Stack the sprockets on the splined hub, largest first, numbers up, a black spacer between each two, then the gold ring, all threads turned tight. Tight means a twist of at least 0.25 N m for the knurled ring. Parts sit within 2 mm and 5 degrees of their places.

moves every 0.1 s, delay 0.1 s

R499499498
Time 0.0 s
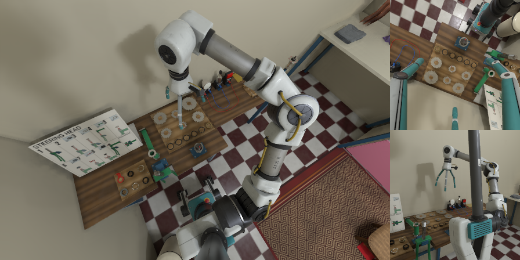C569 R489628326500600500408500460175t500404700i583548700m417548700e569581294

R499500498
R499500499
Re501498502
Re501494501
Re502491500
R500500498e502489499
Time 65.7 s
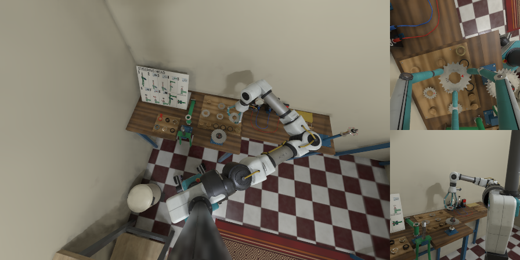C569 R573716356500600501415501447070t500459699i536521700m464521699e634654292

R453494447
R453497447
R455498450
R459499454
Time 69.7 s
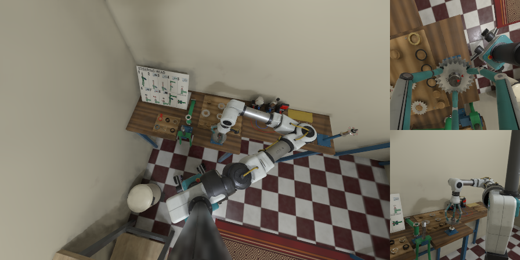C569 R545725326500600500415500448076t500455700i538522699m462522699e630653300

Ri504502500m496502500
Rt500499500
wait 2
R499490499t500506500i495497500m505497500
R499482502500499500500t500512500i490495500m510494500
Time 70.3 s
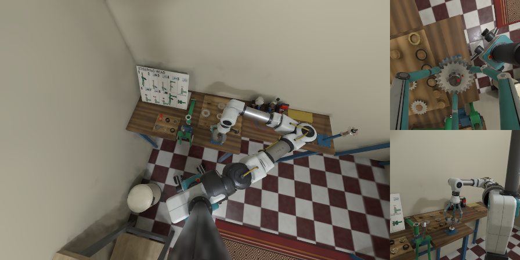C569 R545725326500600500415500448088t500450699i544525699m456525699e630653300

R499475510500494500500t500512500i489494500m511494500
R499475520500487500500t500512500i489494500m510494500
R498479532500482500500t500510500i490494500m510494500
R497486541500480500500t500504499i495497499m506497499
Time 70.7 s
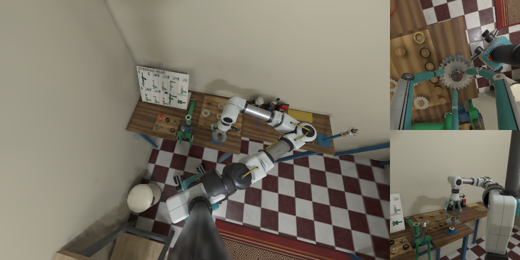C569 R545719329500600500417500444061t500464699i532518700m468518699e629652302

R497495547500479500500t500501500i499499500m501500500
R497505548500479500500i499500500m501500500
R498517544501479500500t500505499i494497499m505497499
R498529537501479500500t500501500i498499500m501499500
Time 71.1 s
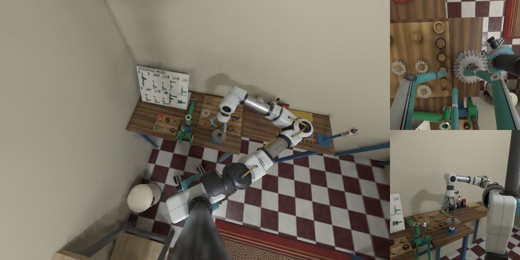C569 R545717342500600499431499427050t500469699i527515699m473516699e626651307

R499539527501479500500t500502500i497498500m502499500
R499545519501479500500t500499501i502501501m499501501
R499549512501479500500e497505505
R499549507501479500500
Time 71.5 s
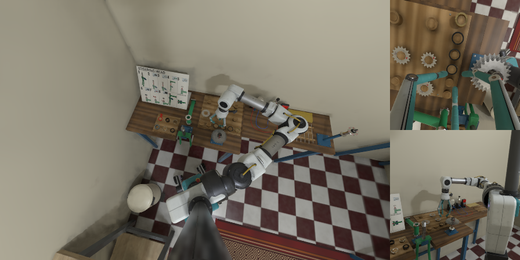C569 R544727352500600499449499414043t500471699i523514699m476514699e623652311

R499544503501479500500
R499536500501480500500
R500526499501485500500
R500518498
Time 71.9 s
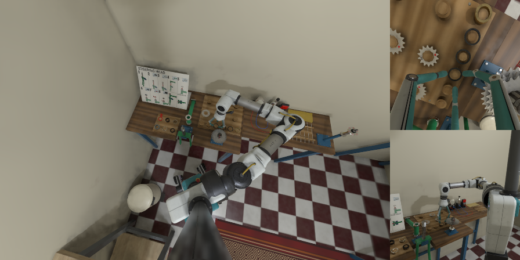C569 R544741354500600499470499405045t500471699i525514700m475515699e621654313

R500510499
R499506499
hold
hold
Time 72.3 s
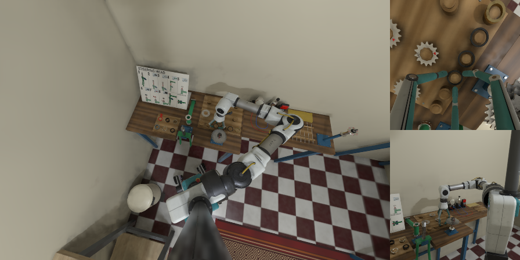C569 R544746354500600500477500403045t500471699i525514700m475515699e621655314

hold
hold
Rt500505500i496497500m504497500
hold
Rt500505500i495497500m504498500
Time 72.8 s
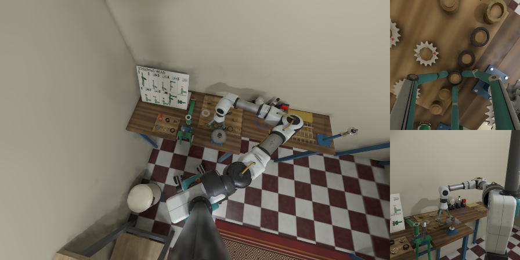C569 R544747354500600500477500403040t500473700i523513700m477513699e621655314

Rt500502499i497499499
Rt500504499i494497498m505497499
hold
Rt500504500i495497499m505497499
R500500499m504498499
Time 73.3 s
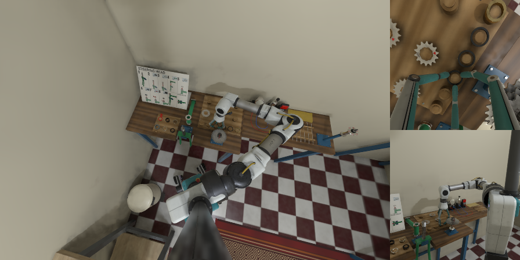C569 R544747354500600500477500403033t500477699i520511699m480512699e621655314

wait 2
R500498499
R500496499
R500492499
R500487499t500502499
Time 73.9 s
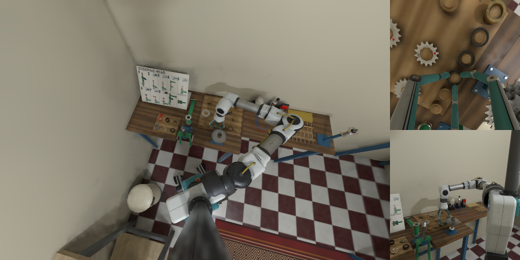C569 R544746354500600500477500403032t500478699i519511699m481511699e621655314

R499480498
R499473498
R499463497
R500453496
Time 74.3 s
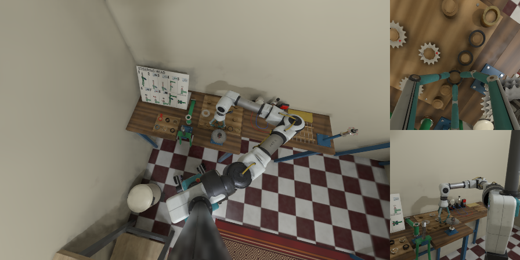C569 R544740354500600500477500403032t500478699i519511699m481511699e622654313

R500447493
R500445489
R500447482
R500452474
